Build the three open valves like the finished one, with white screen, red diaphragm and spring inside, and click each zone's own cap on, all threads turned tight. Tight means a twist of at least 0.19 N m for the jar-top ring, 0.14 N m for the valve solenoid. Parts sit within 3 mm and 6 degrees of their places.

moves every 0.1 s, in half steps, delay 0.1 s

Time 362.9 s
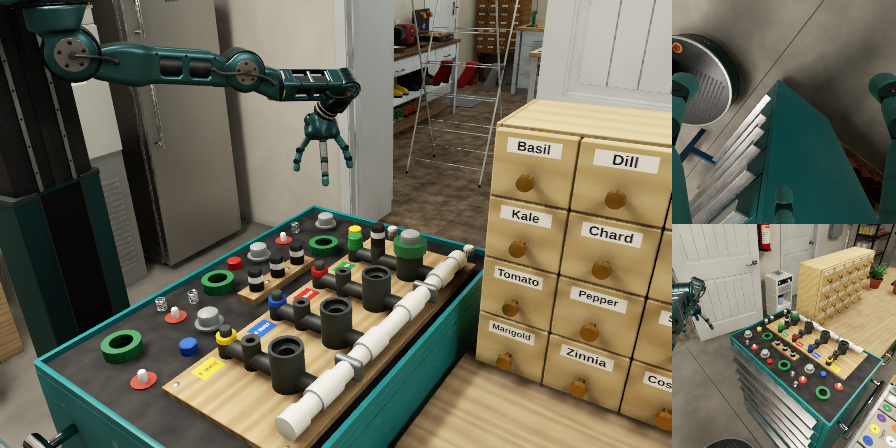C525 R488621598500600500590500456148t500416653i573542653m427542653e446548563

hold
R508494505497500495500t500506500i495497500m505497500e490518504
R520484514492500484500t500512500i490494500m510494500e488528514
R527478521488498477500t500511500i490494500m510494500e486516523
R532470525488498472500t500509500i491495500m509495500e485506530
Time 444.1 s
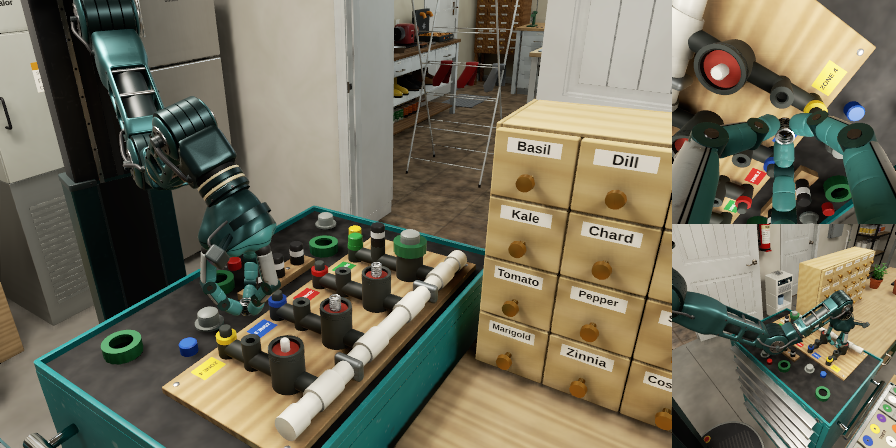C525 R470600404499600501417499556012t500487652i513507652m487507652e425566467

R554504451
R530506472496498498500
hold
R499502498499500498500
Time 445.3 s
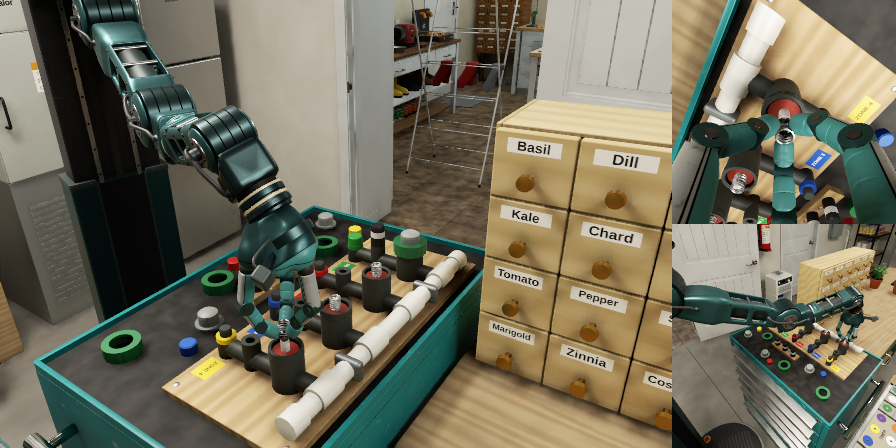C525 R481601394498600499417499556012t500487652i513507652m487507652e433549460

R500522500
R500522500
R500512500
hold
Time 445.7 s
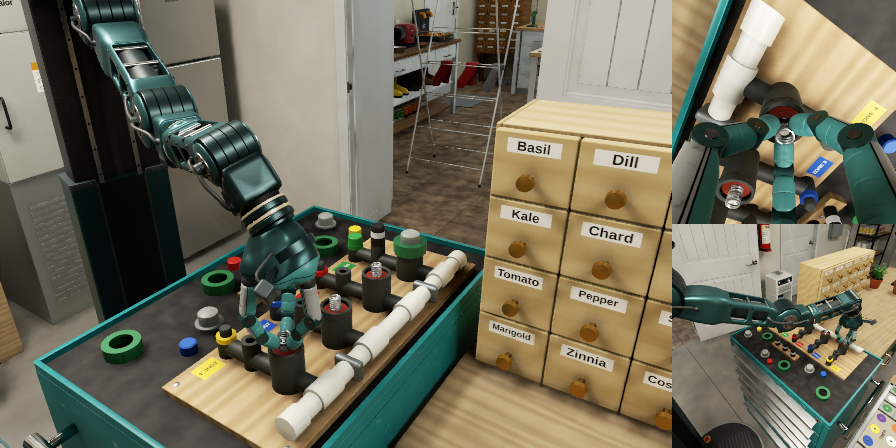C525 R481606394497600499417498556012t500487652i513507652m487507652e433549460

R500500500
hold
hold
R500500500500502500500t500508496i488493493m511493493
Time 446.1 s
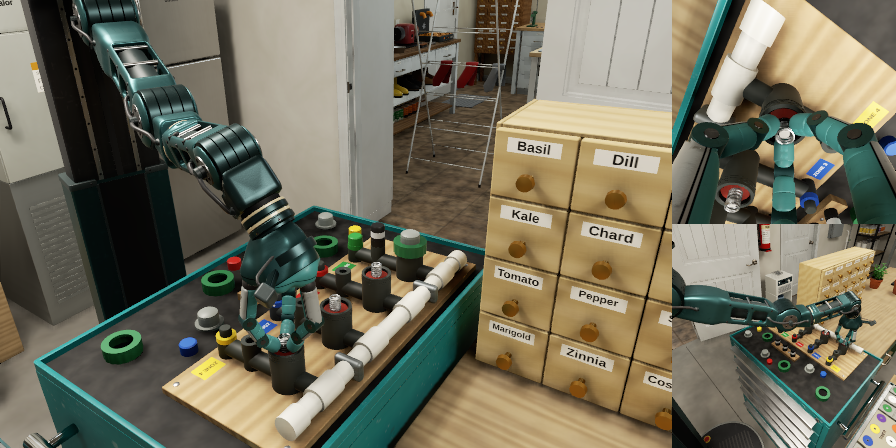C525 R481606394497600499417498556012t500487652i513507652m487507652e433549460

Rt500503499i496498498m504498498
Rt500499500i501500500m499500500
Rt500499500i501501500
R500498500t500498500i501501500m499501500
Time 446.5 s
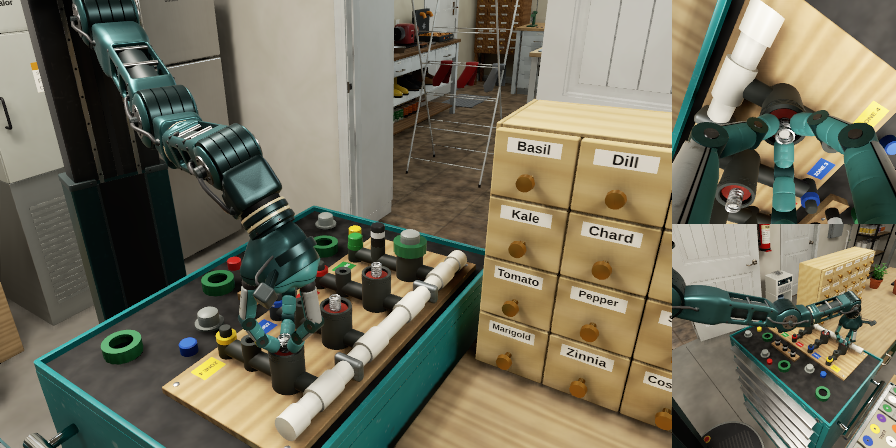C525 R481606394497600499418498557014t500486652i514508652m486508652e433549460

R498494501t500498500i502501500m498501500
R494470506t500494500i505503500m495503500
R486450516t500489500i509505500m490506500
R469454533501500497500t500486500i512507500m488507500
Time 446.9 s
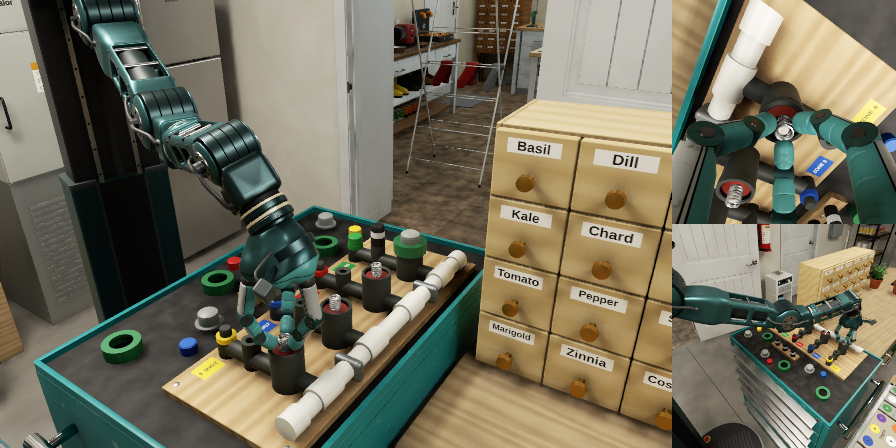C525 R481604394497600499418498557020t500483652i516509652m484509652e433550461

R453470550t500489500
R441490564
R433510571
R429530576503500501500
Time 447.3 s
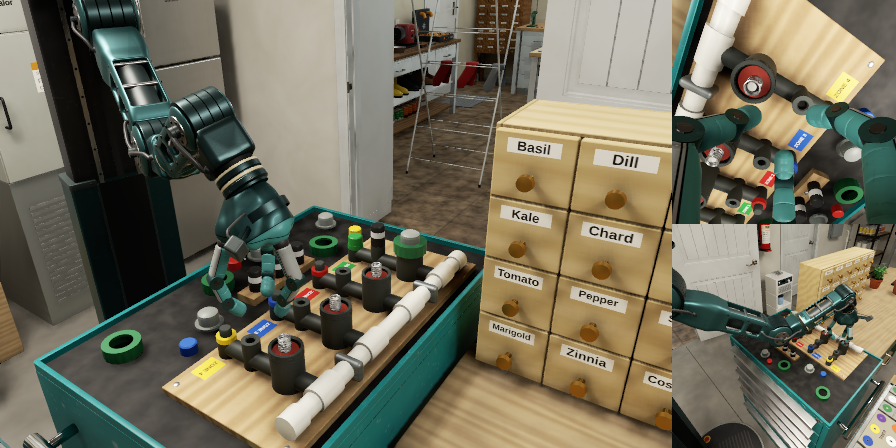C525 R472597404499600498417500557046t500469652i527516652m473516652e427565467

R429542576
R431550575503500501500
R432554572
R437556566502500499500
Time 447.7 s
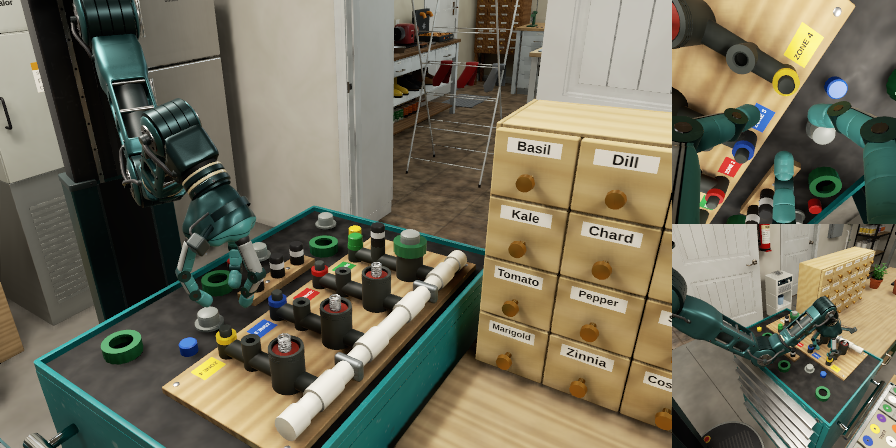C525 R457604420499600498418500557048t500468652i528516653m472516652e417582479

R449554555502500499500
R465542538
R483522518
hold
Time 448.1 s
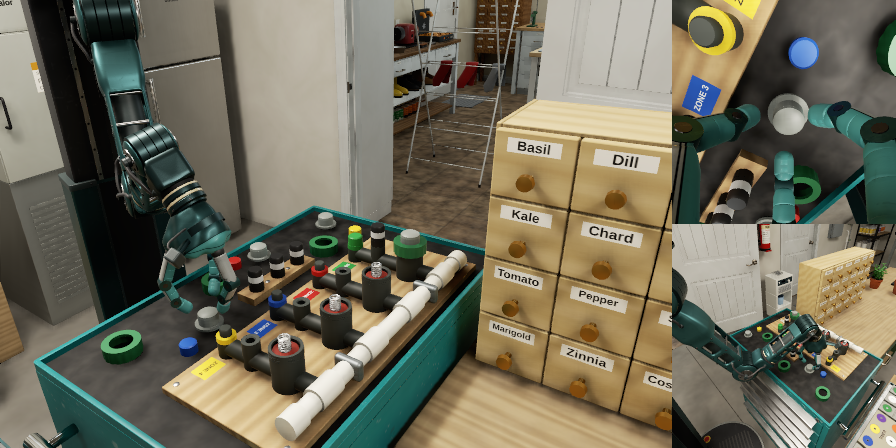C525 R446615431500600499418501557048t500468652i528516653m472516652e408593492

hold
hold
R502516499t500504500i496497500m504498500
R502530499
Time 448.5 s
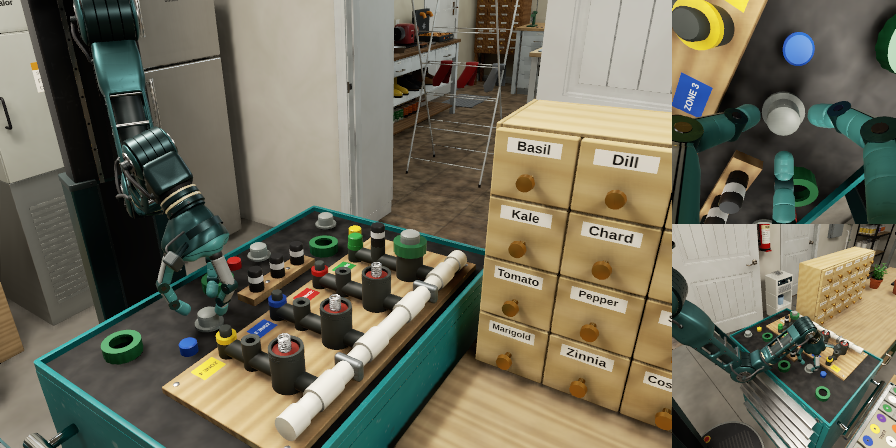C525 R446616432500600499418500557048t500468652i528516653m472516652e407593493

R500530500t500504500i496497500m504498500
R500518500t500504500i495497500m504498500
R500508500t500504500m504498500
Rt500504500i495497500m504498500
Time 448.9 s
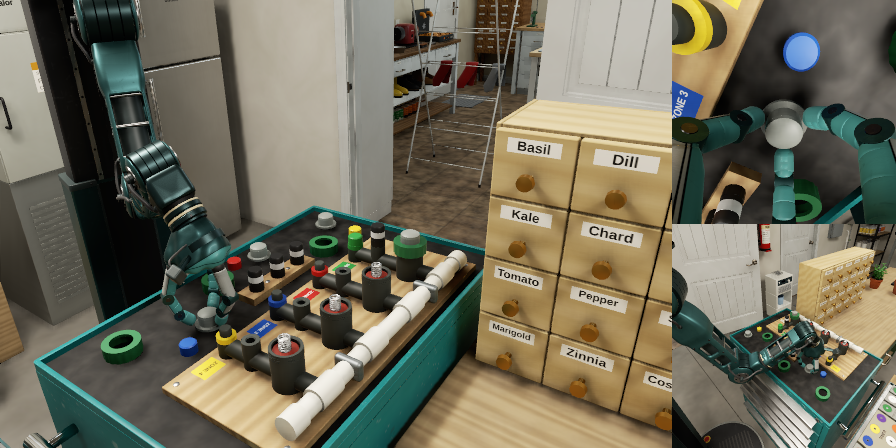C525 R446621432500600500418500557038t500473652i523513653m476514652e406594495

Rt500504500i495497500m504498500
Rt500504500i495497500m504498500
R500494500t500503499i496497498m504498498
R502486499t500508496i489493493m511493494
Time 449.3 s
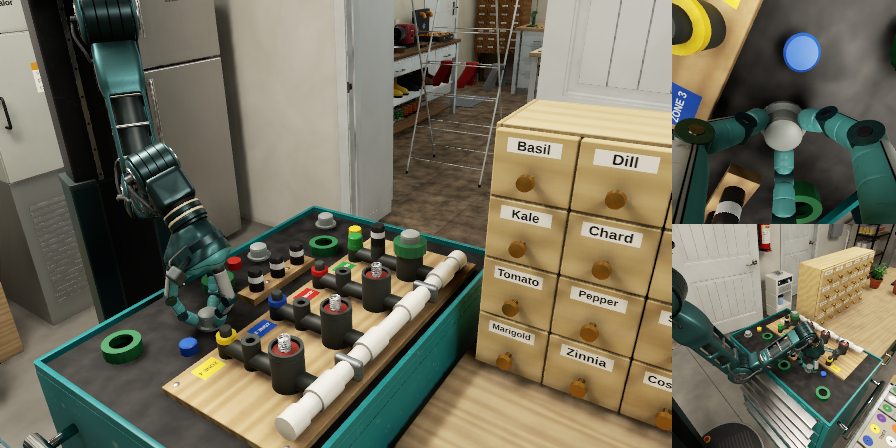C525 R446621432500600499418500557030t500476653i520511653m479512653e406594495

R507466493t500514493i482490489m518490490
R516446483t500514493i481489489m519489490
R532434464m518490491
R549432446503498501500t500513494
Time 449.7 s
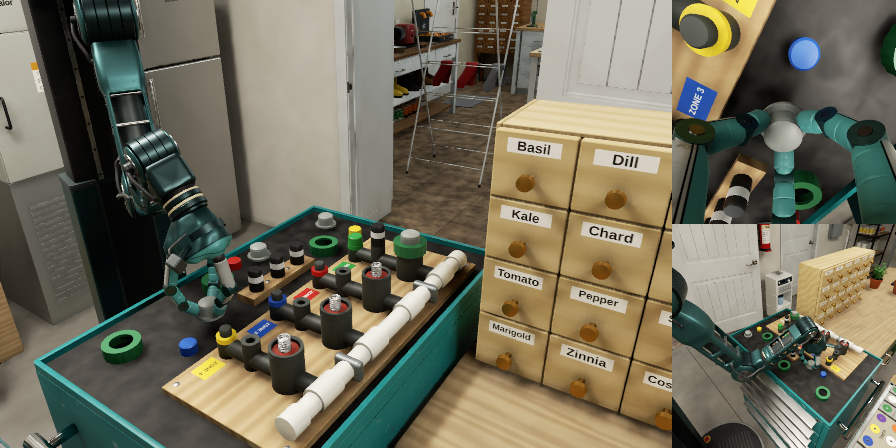C525 R447614430500600499418500557027t500478652i518511652m481511652e408592491

R561440435
R567450429
R570458427
R571464424
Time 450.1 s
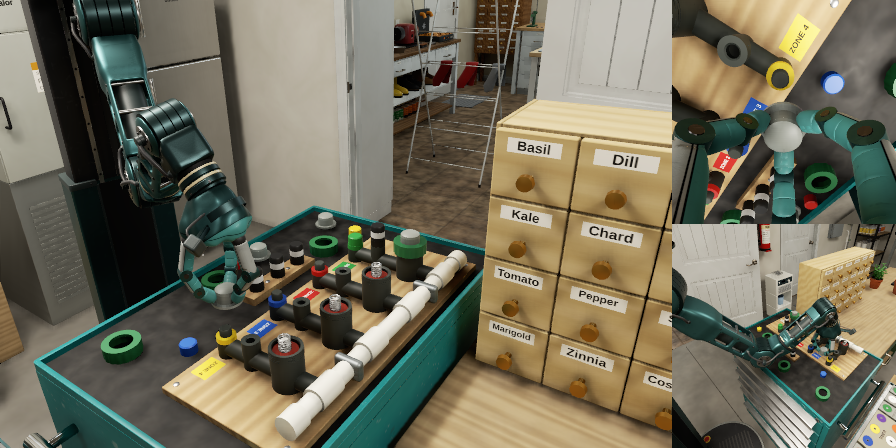C525 R459602417499600501417499556027t500478651i518510652m481511652e419579476

R571474424
R570482422
R563494431
R551506445
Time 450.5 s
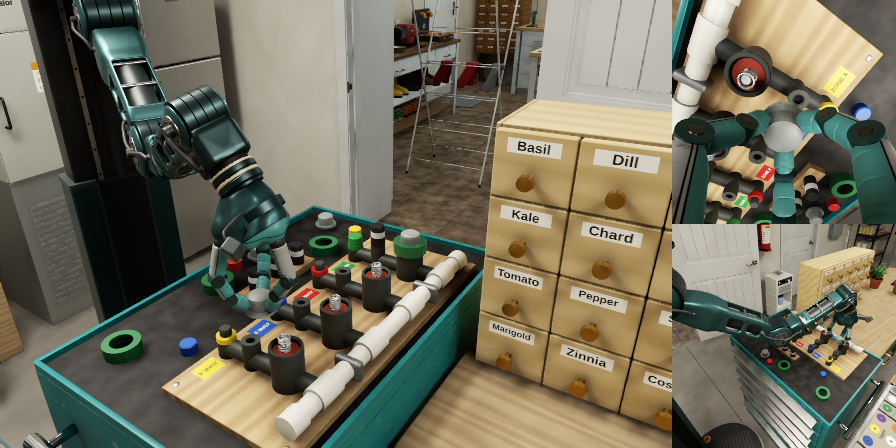C525 R474596401499600501417498556027t500478651i518510652m481511652e429560464

R528510469496500498500
hold
hold
R500500500
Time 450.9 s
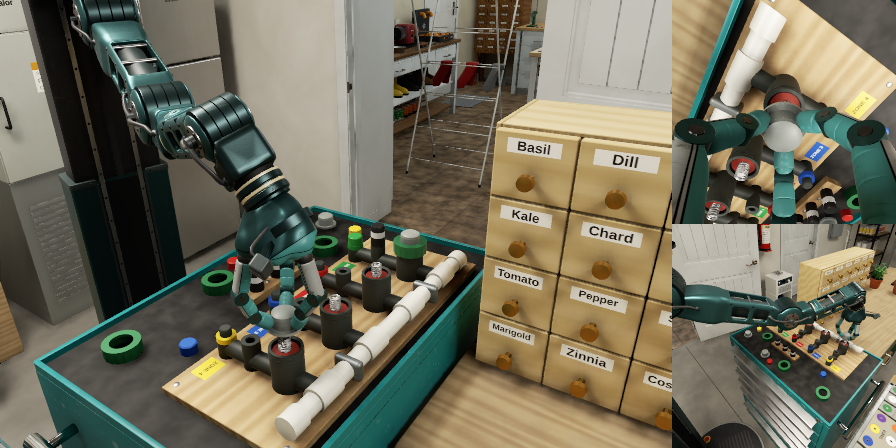C525 R481597394499600501417499556027t500478651i518510652m481511652e433547459

hold
hold
R499510498
R497518499
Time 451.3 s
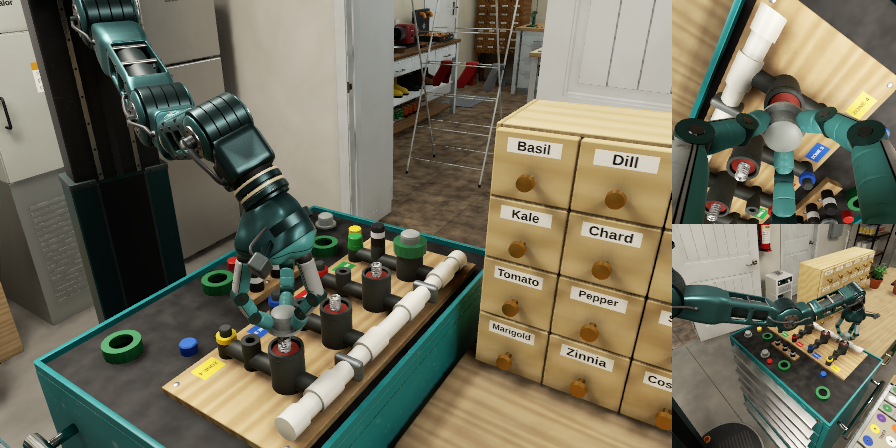C525 R481597394500600500417500556027t500478651i518510652m481511652e433548459

R497524499
R497524499
R499522498
R500518500
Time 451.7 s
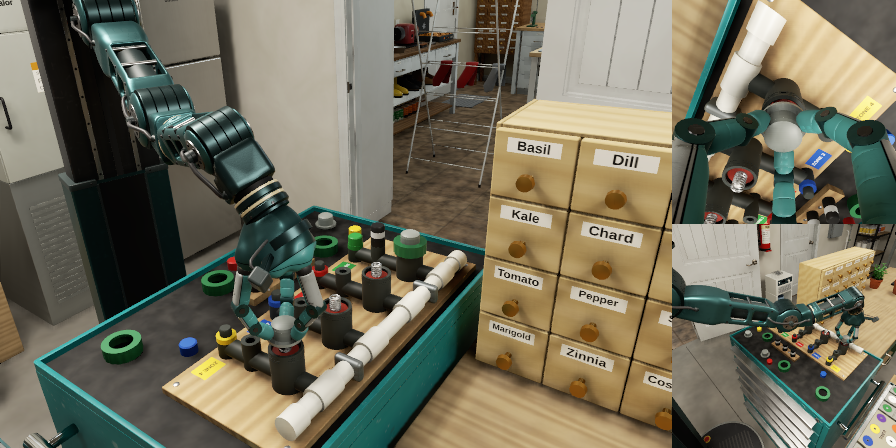C525 R481601393500600500417500556027t500478651i518510652m481511652e432549460

R500512500
R501508502
R500504500
hold
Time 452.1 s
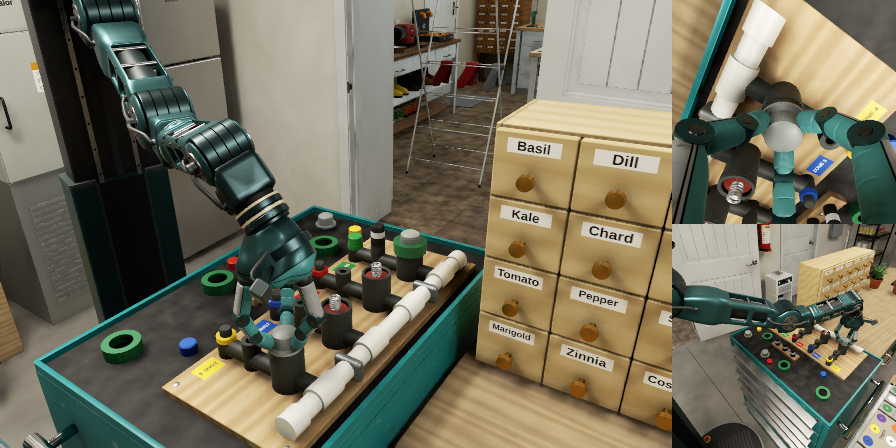C525 R481605393500600500417500556027t500478651i518510652m481511652e432549460

Ri482490491
hold
Rt500510496i487492493m514492493
R500500500500502500500t500503499i495497498m505497498
Rt500499500i501500500m499500500
Rt500499500m499501500
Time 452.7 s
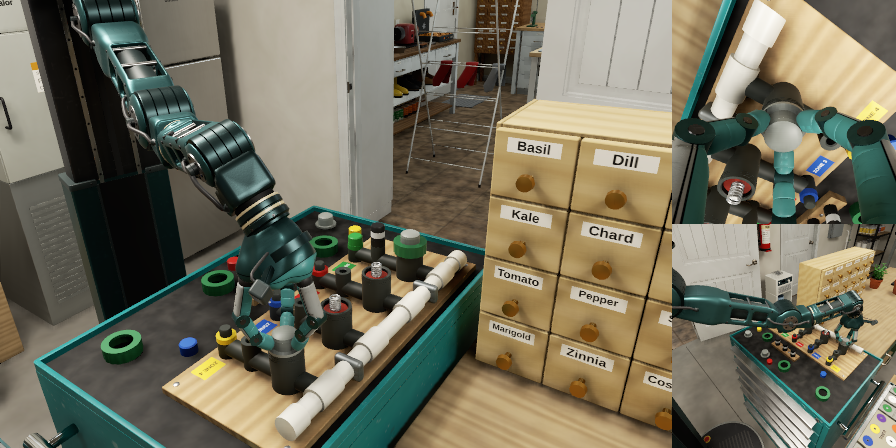C525 R481605393500600500417500556028t500477652i518511652m480511652e432549460

Rt500498500i501501500m499501500
R500500500t500498500i502501500m498501500
R501494502t500494500i506504500m495503500
R499468505500494500500t500493500i507504500m494504500
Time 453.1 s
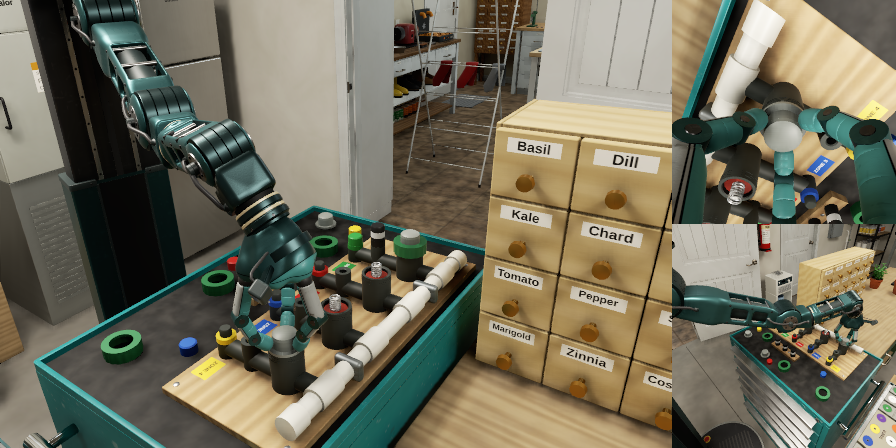C525 R481605393500600500417500557033t500475652i520512652m478513652e432549460

R497440514500486500500
R491428536500482500500
R487430559502482499500i502501500
R480448582502484499500
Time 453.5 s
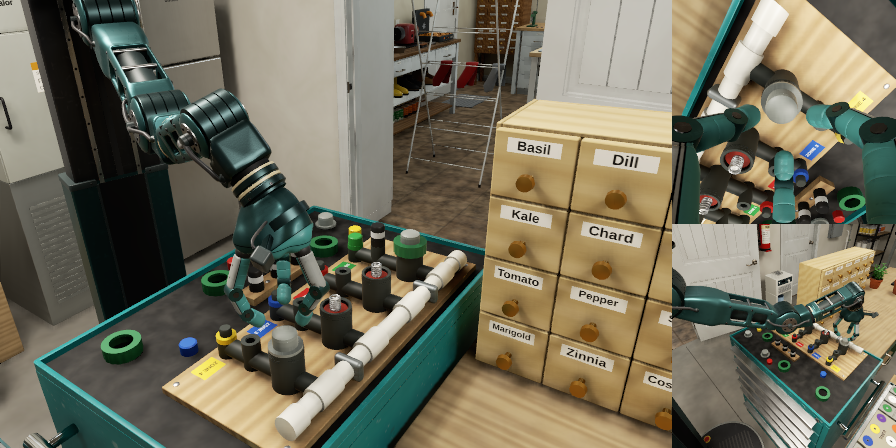C525 R480594397500600499413500550047t500468652i527516652m473516652e431552461

R475470602501484502500
R474494612501482502500
R474508612503480501500
R474520612504482502500
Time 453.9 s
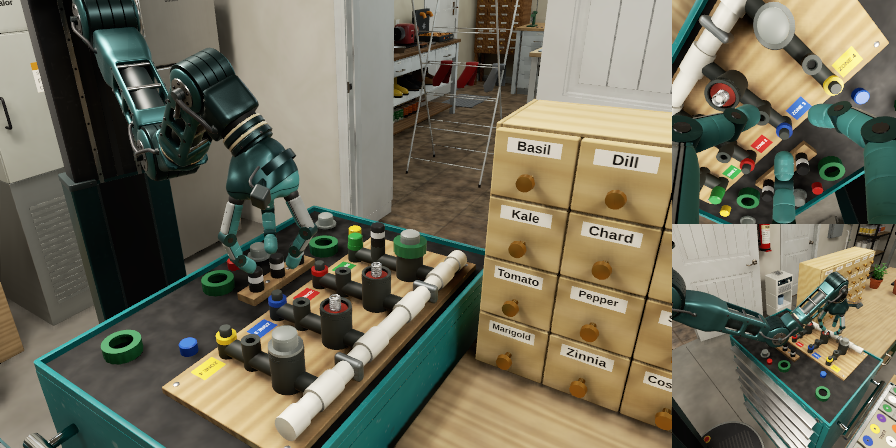C525 R475587417501600499408501538048t500468652i528516652m472516652e429567470

R475526609504482502500
R475532609503482501500
R477538608503482501500
R476542606501482502500
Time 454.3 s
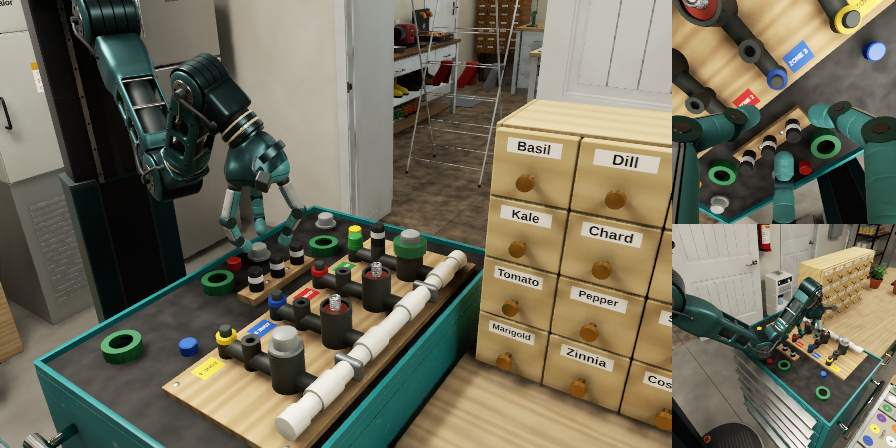C525 R470592440501600499403501525048t500468652i528516652m472516652e424581482

R477544605501480502500
R476546603503482501500
R475548602503482501500
R477552601503482501500
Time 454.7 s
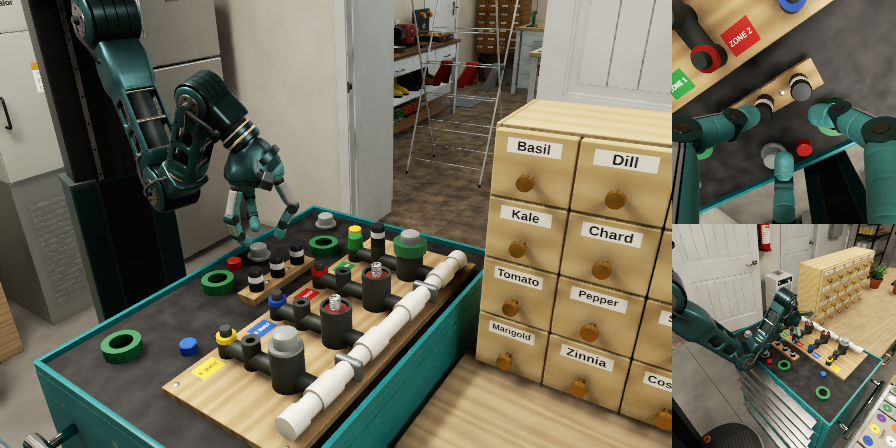C525 R465601462500600499401500512048t500468652i528516652m472516652e417592498

R478554598503482501500
R479550585500482500500
R483546569500482500500
R490530541503488501500
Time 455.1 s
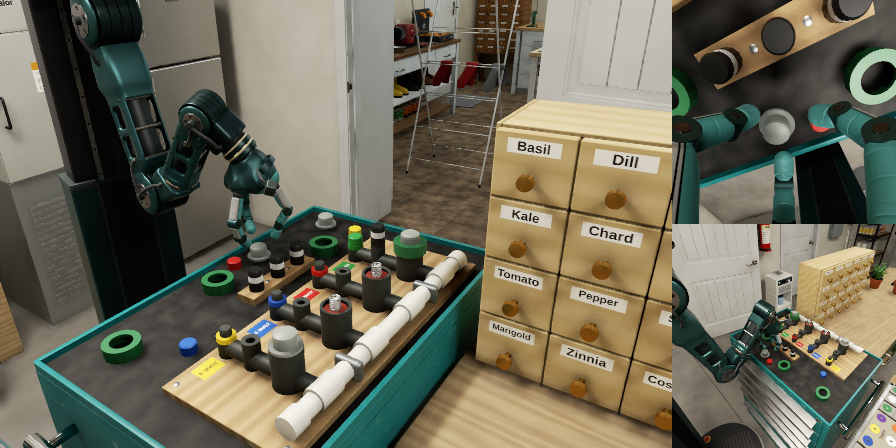C525 R460612483500600499400500498048t500468652i528516652m472516652e406600514

R496512516
R501502502
R502502499500500500500
hold
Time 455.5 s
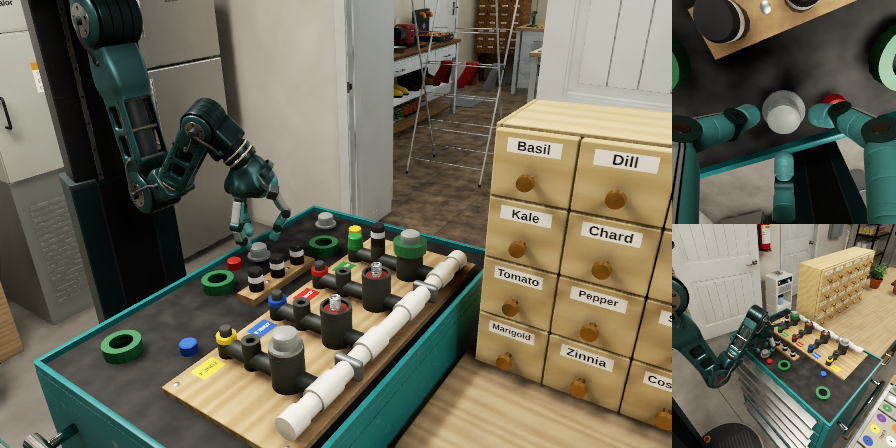C525 R458616488500600500400500493048t500468652i528516652m472516652e402601519

Ri499499500m501500500
R500512500t500504500i496498500m504498500
R499528498
R499530498i496498500
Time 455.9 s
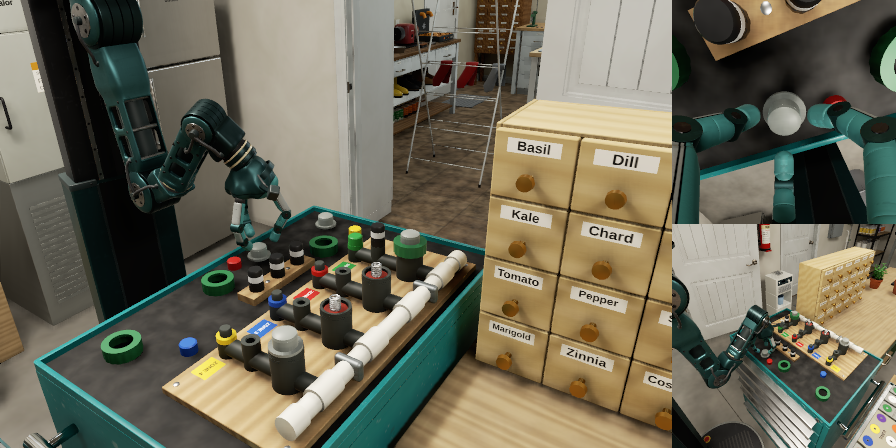C525 R458617488500600500400500493046t500469652i527516652m473516652e401601519

R500520500t500504500i496498500m504498500
R500510500i496498500
Rt500504500i496498500m504498500
Rt500504500i496498500m504498500
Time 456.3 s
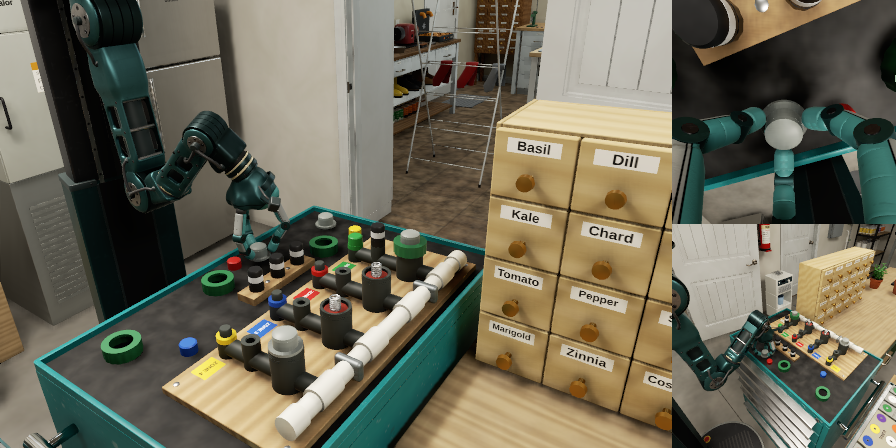C525 R458621488500600500400500493036t500474652i522513652m477513652e399601521

Ri496498500m504498500
R500496500t500499500i499500500m500500501
R502490499t500504498i493496497m506496497
R505470492t500510496i486492493m514492493
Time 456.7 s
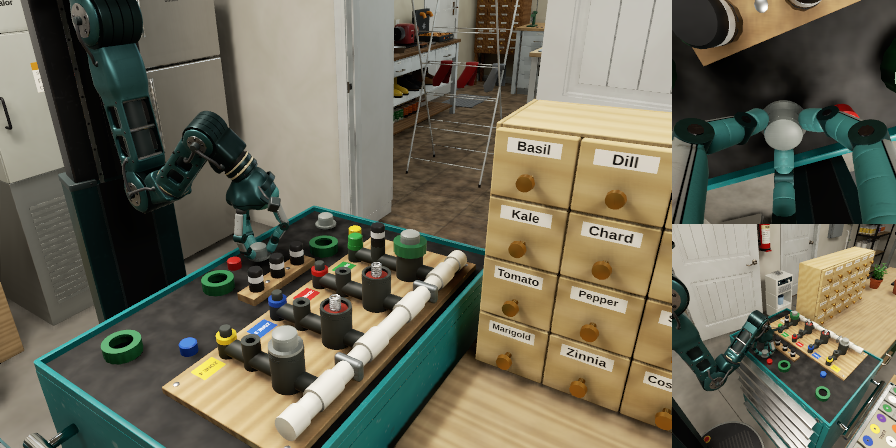C525 R458621488500600500400500493031t500476652i520512653m479512653e399601521

R510446482t500515493i481489489m519489489
R523436458t500514494i482490490
R538436432m517490491
R547444413
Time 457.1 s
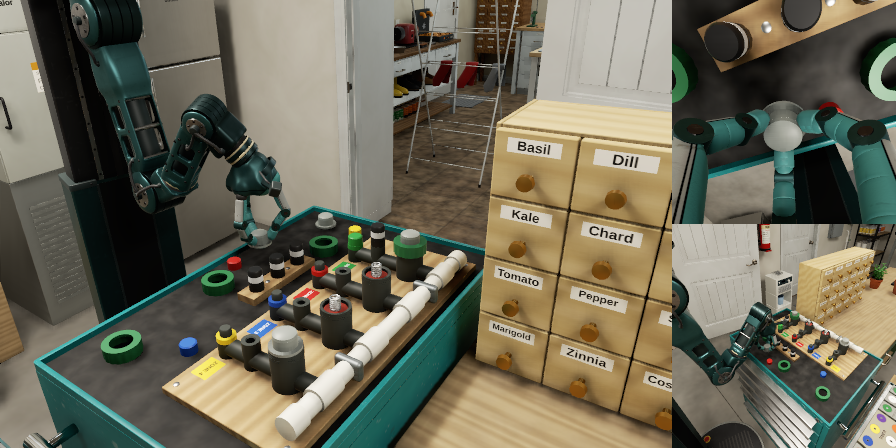C525 R461612484500600500400500493027t500477651i518511652m481511651e407599514

R550454406
R551464403
R553472402
R553478402
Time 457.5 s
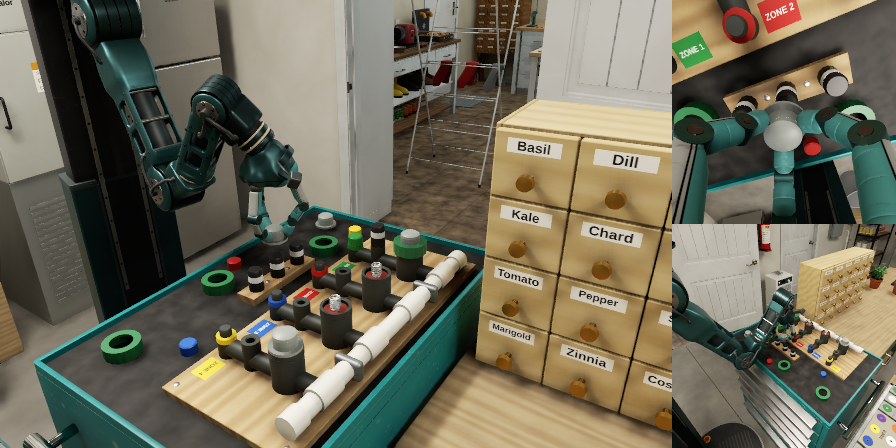C525 R471601464500600501400500493027t500477651i518511652m481511651e421590496

R554482401
R553484399
R555488398
R555492398
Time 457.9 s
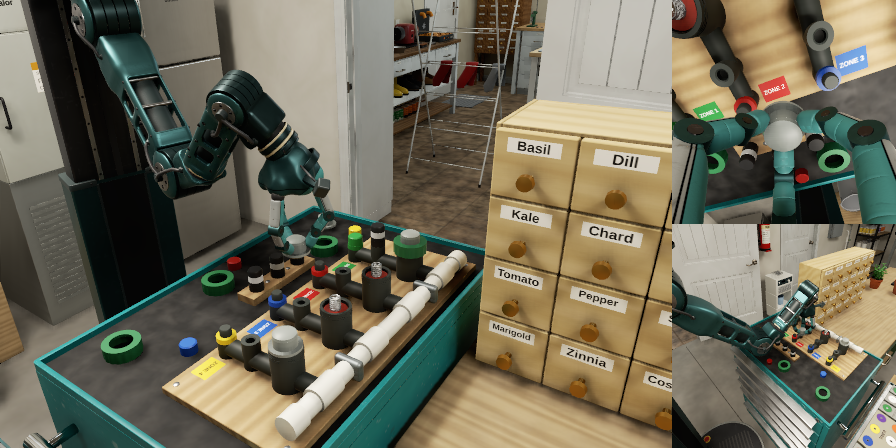C525 R483597443499600501400499493027t500477651i518511652m481511651e430577482

R556496400
R550502409
R543506425
R526508454
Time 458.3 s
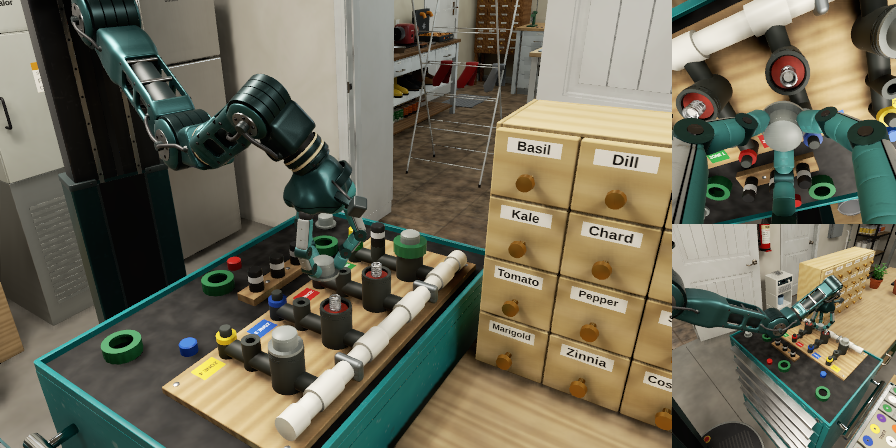C525 R494596422499600501400499493027t500477651i518511652m481511651e438559469

R510504482
hold
hold
R498510501
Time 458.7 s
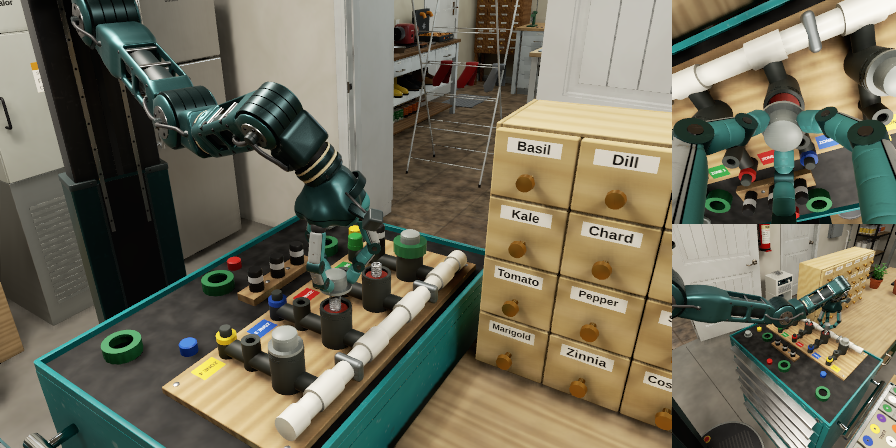C525 R498597416500600500400500493027t500477651i518511652m481511651e440551466

R499518498502500499500
R499524498
R500526500
R500524500
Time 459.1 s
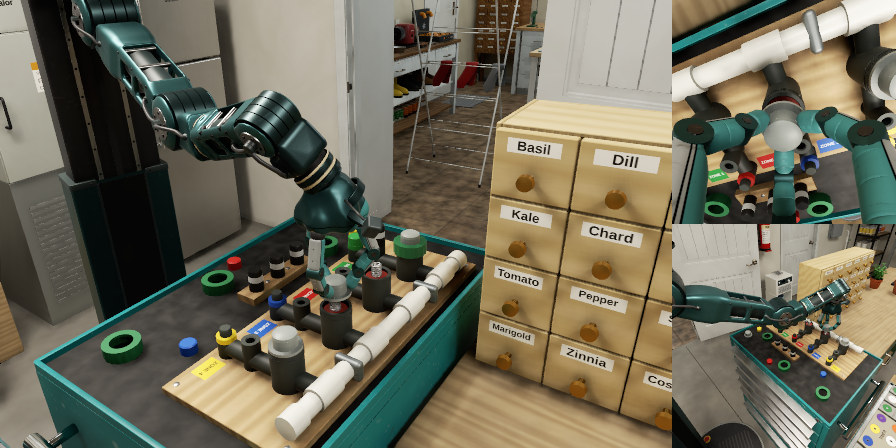C525 R497600416500600501400500493027t500477651i518511652m481511651e439551466

R500518500
R500512500
R501510502
R500504500i484489491m516489491
